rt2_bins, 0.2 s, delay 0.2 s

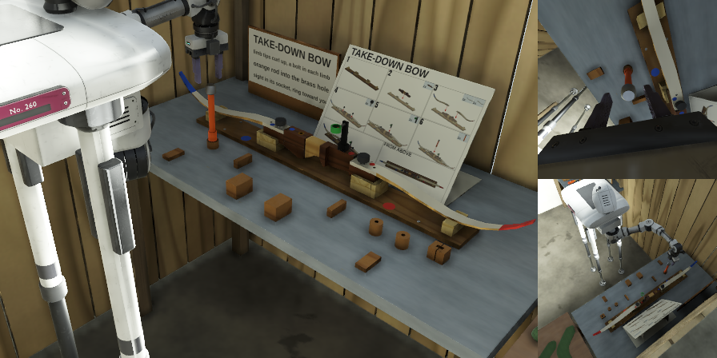R 744 308 1023, 0 -1 -100, 98 -20 0, 56. Base. Camera -316 -922 1682, 62 58 -53, 69 -73 1

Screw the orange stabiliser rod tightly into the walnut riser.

0 128 128 117 128 128 128 125 128 128 128
